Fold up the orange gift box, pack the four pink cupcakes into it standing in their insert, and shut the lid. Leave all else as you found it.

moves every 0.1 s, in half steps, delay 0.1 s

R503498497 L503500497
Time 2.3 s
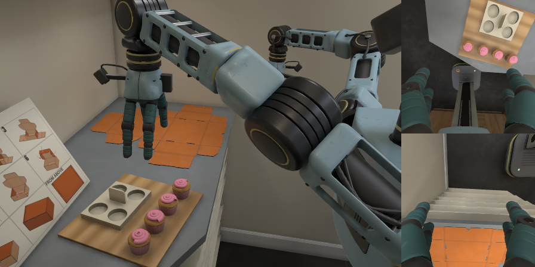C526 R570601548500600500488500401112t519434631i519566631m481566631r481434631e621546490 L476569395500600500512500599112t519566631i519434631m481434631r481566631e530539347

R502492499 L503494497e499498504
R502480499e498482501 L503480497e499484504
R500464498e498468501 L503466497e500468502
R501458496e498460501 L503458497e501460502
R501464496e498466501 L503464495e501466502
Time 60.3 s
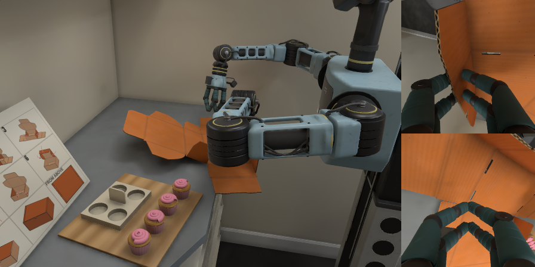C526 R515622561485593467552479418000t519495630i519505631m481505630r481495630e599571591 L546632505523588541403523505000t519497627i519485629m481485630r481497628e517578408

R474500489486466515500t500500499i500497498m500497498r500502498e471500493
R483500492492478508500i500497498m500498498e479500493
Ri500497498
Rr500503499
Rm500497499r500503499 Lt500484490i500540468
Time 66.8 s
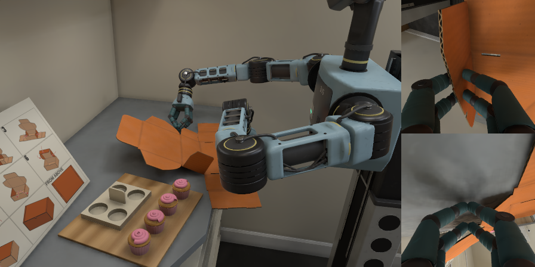C526 R482640552488570430593483467000t519493630i519506630m481506630r481493630e563585576 L542632487528587541405529504000t518497628i519485629m481485629r481497628e523580388

R518500476487516470500
R515500481486516466500
R514502483486516466500m500497499
R514502485486516464500
R517502488490516465500t500503499
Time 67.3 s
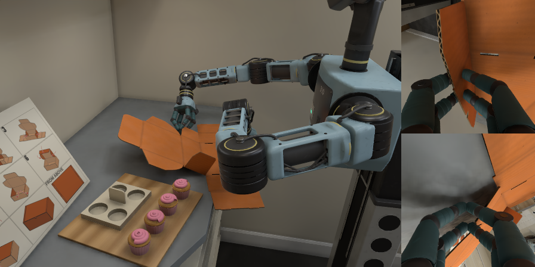C526 R486640548495565424581458459000t519491630i519503629m481505630r481493630e562587575 L543632487529586541405530503000t519497628i519485629m481486629r481498628e523580388

R522498493494516464500
R530490503503514464500i500501500
R539480510509512463500t500503499
R547476501511512466500m500499500
R550474488508516469500
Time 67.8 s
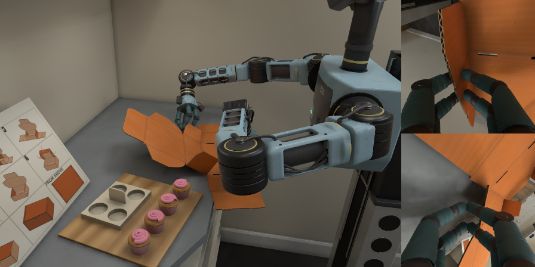C526 R491638549503565424564441451000t519491630i519504630m481505630r481492631e562585575 L543632487529586542405530503000t519497628i519485629m481486629r481498628e523580388

R552476474505520472500
R553480461503520472500
R544484453505522472500
R533486450507524473500m500498499
R522490446510524476500e516478512
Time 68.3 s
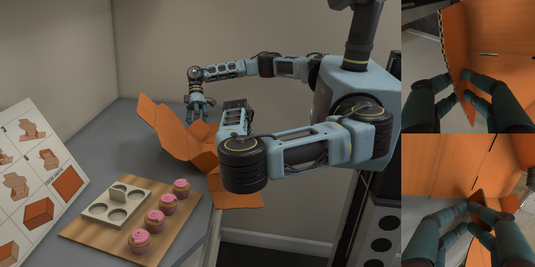C526 R501633543506568427543432441000t519492630i519506630m481506630r481493631e572581583 L543632487529586541405530503000t519497628i519485629m481486629r481498628e523580388

R514494442513522481500e509484506
R509498436516514492500e503488503
R506502435518508502500e501488502 Li500541465r500465466
R501508438516502510500e494494499
R495512443512500511500t500502499r500503498
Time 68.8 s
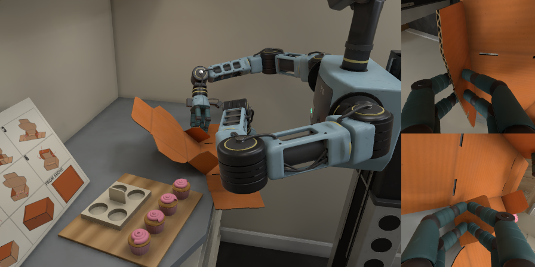C526 R503633531503575434529436429000t519492630i519506630m481505629r481492631e575578585 L542632487528586541405530503000t519497628i519485629m481486629r481498628e523580388

R490516450508500510500t500500501i500502501m500503501r500500501
R488518456506500508500m500502501r500500501
R486518464502500507500i500501501
R485518470501500506500t500504497i500494496m500494497r500507496
R481520475501500506500t500517490i500475484m500476484r500525483
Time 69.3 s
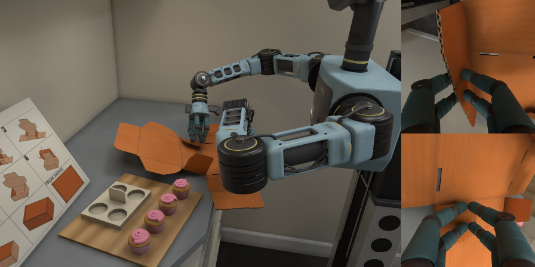C526 R501637522498578438533442426000t519492631i519507631m481508631r481493631e572578584 L542632487528587542405530503000t519497628i519485629m481486629r481498628e523580388

R484518482t500526481i500463468m500463468r500537468
R510508494t500520486i500469476m500469476r500530476
R538496505502498500500t500513492i500477485m500478485r500522485
R561484513502496500500t500507496i500486491m500486491r500513491
R570478517502496499500t500501499i500496497m500496497r500503497
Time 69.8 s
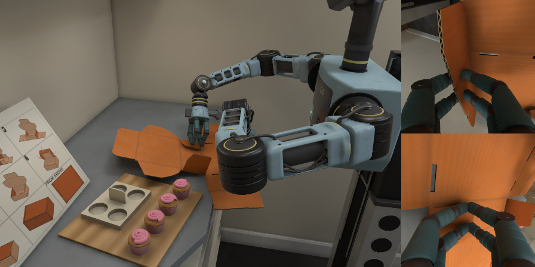C526 R502639520497579438535443425000t519494628i519504629m481506629r481495629e572580583 L542632487528586542405530503000t519497628i519485629m481486629r481498628e523580388

R576476519503494497500t500497501i500503500m500503500r500497500
R578474517503492495500t500497501
R580472518504490493500
R580466520504490491500t500511495i500483491m500483491r500517491 Li500541464m500539467r500464465
R572446526507496489500t500523486i500468476m500467476r500532476
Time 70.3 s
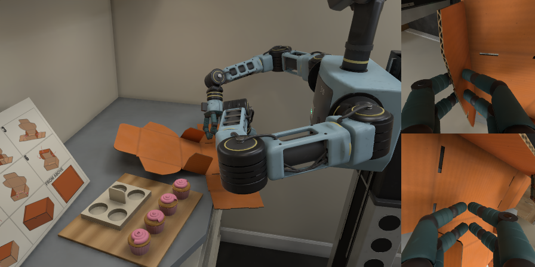C526 R519633525502581441537444426000t519492629i519505628m481507628r481494628e587576590 L542632487528587541405530503000t519497628i519485629m481486629r481498628e523580388

R564426534509504490500t500527480i500464467m500463467r500536467
R557414543511510488500t500521486i500471476m500470475r500530475
R555416553513514489500t500515491i500478484m500477483r500523483
R561442562513520489500t500508495i500486491m500485490r500514490
R567472572513524491500t500502499i500495497m500494497r500506497
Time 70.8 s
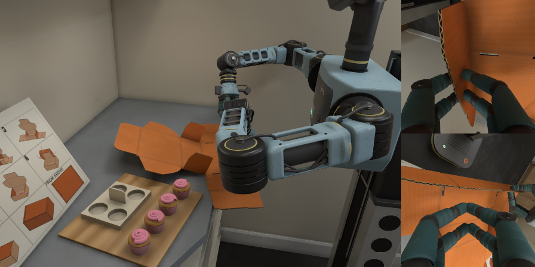C526 R530619534503584446529448420000t519493628i519503627m481505627r481495627e598571592 L542632487528587541405530503000t519497628i519485629m481486629r481498628e523580388

R578500583510528492500t500496502i500505502m500504502r500496502
R579514587510528494500t500496502i500506502m500505502r500495502
R560516564507520496500
R535508535t500511494i500485491m500484491r500516491
Rt500524485i500468476m500468476r500532476
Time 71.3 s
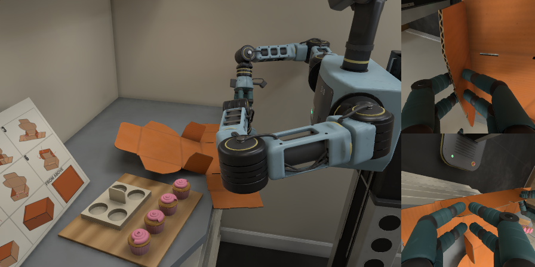C526 R544619550497588452512453413002t519489630i519508628m481509629r481491629e620569591 L543632487528587541405529503000t519497628i519485629m481486629r481498628e523580388

Rt500527481i500464468m500464467r500536467
Rt500520487i500472477m500471476r500529476
Rt500514492i500480486m500479485r500521485
Rt500508496i500488493m500487492r500513492
Rt500501499i500496498m500495497r500505497
Rt500495502i500506503m500505502r500495502
R503502497t500495502i500507503m500505502r500495502 Lr500464464
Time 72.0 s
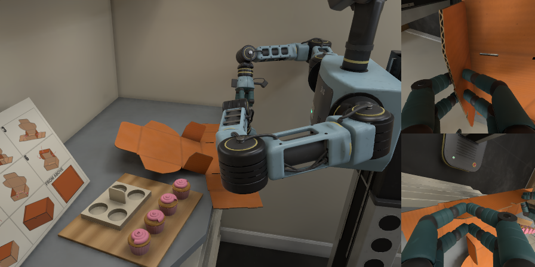C526 R545620551498588453511453412000t519492628i519504626m481506627r481494627e621568590 L542632487528587541405530504000t519497628i519485629m481486629r481498628e523580388

R517524496m500504502r500496502e515506498 L504498499501500504500
R536552494498500501500t500509496i500489494m500488494r500512494e533502492 L509498498501500513500
R545570494497500503500t500522488i500470480m500470480r500530480e540504489 L513498499500500518500
R538572497497500505500t500528481i500462467m500463467r500537467 L513496499501500521500
R527560498497500505500t500521486i500470476m500470475r500530475 L511498498501500515500
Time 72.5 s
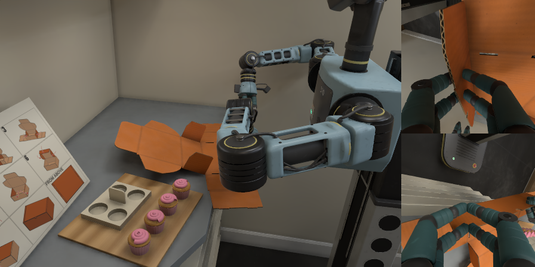C526 R549627551497587452512452413000t519493627i519504626m481505627r481495627e626569589 L543632487523588541403524503000t519497628i519485629m481486629r481498628e522578389

R515548499497500505500t500515491i500478484m500477483r500523483
R493532502t500509495i500486491m500485490r500515490 L502500499501502502500
R472518505498500501500t500503499i500494497m500494497r500506497
R451510507497500497500t500497502i500504502m500503501r500497501
R437508505495500495500t500495503i500507503m500505503r500494503
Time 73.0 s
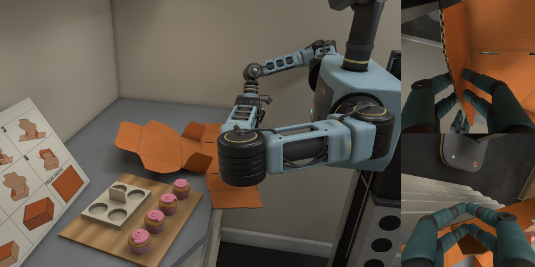C526 R550636551495586449513450414000t519492627i519503626m481506627r481495627e626569589 L544632487517590541402517503000t519497628i519485629m481486629r481498628e522577390

R432508494494500490500t500496502m500504502
R435508478493500488500t500508496i500489494m500488494r500511494
R441506463491500485500t500522487i500471479m500470479r500530479
R445504454492502484500t500528480i500463467m500462467r500538467
R444504453494502484500t500522486i500471476m500469475r500531475
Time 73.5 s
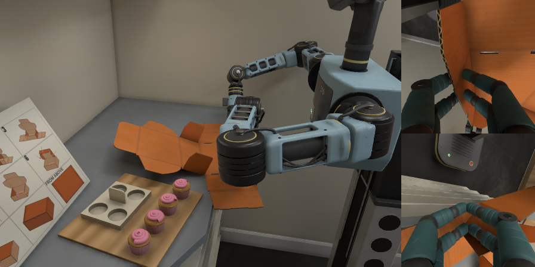C526 R536639548503583444509444418000t519493627i519503626m481505626r481495626e605572592 L544632487517590541402517503000t519497628i519485629m481486629r481498628e522577389

R441502455496502484500t500515491i500478484m500477483r500524483
R450504453497500487500t500509495i500486491m500485490r500516490
R463504448497500487500t500503499i500495497m500493496r500507496
R482504440499500485500t500497502i500504502m500502501r500498501
R499502436500500484500t500495503i500507504m500505503r500495503
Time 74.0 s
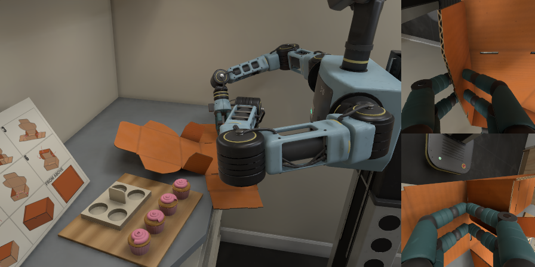C526 R526639539511580441503441420000t519492627i519503625m481506627r481495627e591575591 L544632487517590541402517503000t519497628i519485629m481486629r481498628e522577390

R515500438502500484500t500496502i500506503
R528500445503500486500t500508496i500490495m500489494r500511494e483496496
R536498455505500489500t500522487i500473480m500471479r500529479
R540496464504500491500t500528480i500465468m500463467r500537467
R538496472502500492500t500521486i500472477m500470475r500530475
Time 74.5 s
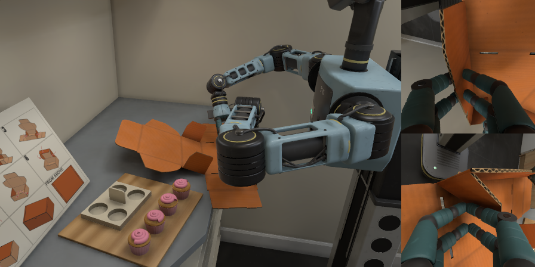C526 R529640527520579443496442419000t519493628i519503625m481505627r481495627e585575589 L544632487517590541402517504000t519497628i519485629m481486629r481498628e522577390

R534496478499500494500t500515491i500480486m500477484r500523484
R508488492499500506500t500509495i500488492m500485490r500515490
R474476504495500519500t500515492i500481487m500478485r500522485
R455456516499500529500t500514493i500483490m500480488r500520488
R452438519503500530500t500513495i500485493m500482491r500518491
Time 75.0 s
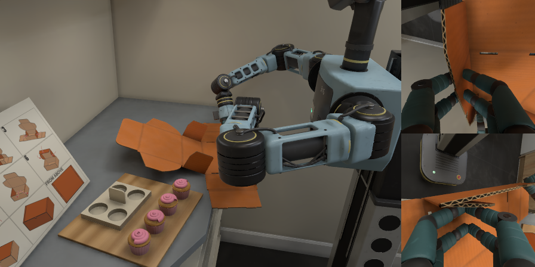C526 R531637524517580442498442419000t518492627i519502625m481505626r481495626e588574590 L544632487517590541402517504000t519498628i519485629m481486629r481498628e522577390

R461416523511500523500t500516493i500480489m500477487r500523487
R470402523516500518500t500518491i500477486m500474484r500526484
R476412521525500514500t500514493i500482490m500480488r500520488
R479436518534500514500t500503499i500497499m500494498r500505498
R480460514540500514500t500493502i500511504m500508503r500492503
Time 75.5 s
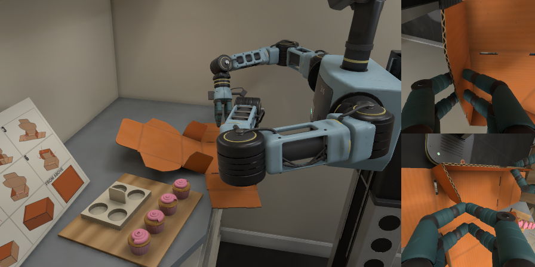C526 R524622529505586449506449414000t518493629i519502626m481505628r481495628e590570591 L544632487517590541402517504000t519498628i519485629m481486629r481498628e522577390

R481474510544500515500t500497502i500507504m500505503r500496503
R482484508546502515500t500500501i500504503m500502502r500499502
R484488508545504517500t500502501m500499501e473476491
R484490508547504520500t500503501i500498501m500497501r500503501e468478488
R484490508545504519500t500504500i500497500m500497500r500504500
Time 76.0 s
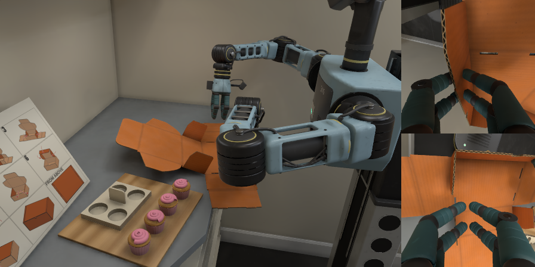C526 R519616533493598481509481402003t518490631i519509631m481509631r481492631e584566589 L544632487517590541402517504000t519498628i519485629m481486629r481498628e522577390

R488494505534504514500t500505500i500496500m500496500
R493496502t500506497i500492496m500491496r500509496
Rt500517491i500476486m500475485r500525485
Rt500515491i500477487m500476486r500524486
R502498499502500500500t500507496i500488494m500487493r500513493
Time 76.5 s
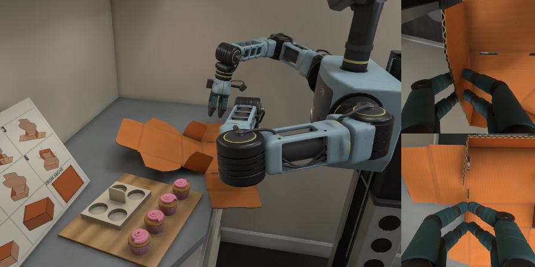C526 R516615535485599498508500400000t518495630i519505630m481506630r481495631e581564588 L544632487517590541402517504000t519498628i519485629m481486629r481498628e522577390

Rt500501500i500497499m500497499r500503499
Rt500501500i500498499
R502500499t500501499m500497498r500503498 Li500541463m500539468r500464463
R500500500 L498500500 B499500500
R496500499 L496500499 B497501499
